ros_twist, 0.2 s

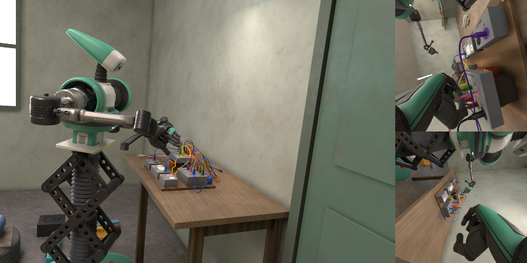R 437 -347 260, 61 40 -68, -46 88 11, 10, tips 17 30 106, 17 65 108, 6 43 74, -10 40 66, -21 39 60. L 408 315 144, 83 -19 -52, 20 98 -4, 0, tips 19 -36 106, 19 -56 107, 7 -45 63, -10 -43 55, -22 -42 51. Base. Camera 629 -1524 545, -7 98 -16, 99 9 9

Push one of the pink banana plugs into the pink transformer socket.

right_twist: {linear: {x: 0.000, y: 0.000, z: 0.000}, angular: {x: 0.00, y: 0.00, z: 0.00}}
right_gripper: {position: 0.010}
right_thumb: {thumb_x: 0.000, thumb_y: 0.000, thumb_z: 0.000}
right_index: {index_x: 0.000, index_y: 0.000, index_z: 0.000}
right_middle: {middle_x: 0.000, middle_y: 0.000, middle_z: 0.000}
right_ring: {ring_x: 0.000, ring_y: 0.000, ring_z: 0.000}
right_little: {little_x: 0.000, little_y: 0.000, little_z: 0.000}
left_twist: {linear: {x: 0.000, y: 0.000, z: -0.017}, angular: {x: 0.00, y: 0.00, z: 0.00}}
left_gripper: {position: 0.001}
left_thumb: {thumb_x: 0.000, thumb_y: 0.000, thumb_z: 0.000}
left_index: {index_x: 0.000, index_y: 0.000, index_z: 0.000}
left_middle: {middle_x: 0.000, middle_y: 0.000, middle_z: 0.000}
left_ring: {ring_x: 0.000, ring_y: 0.000, ring_z: 0.000}
left_little: {little_x: 0.000, little_y: 0.000, little_z: 0.000}
cmd_vel: {linear: {x: 0.000, y: 0.000}, angular: {z: 0.00}}
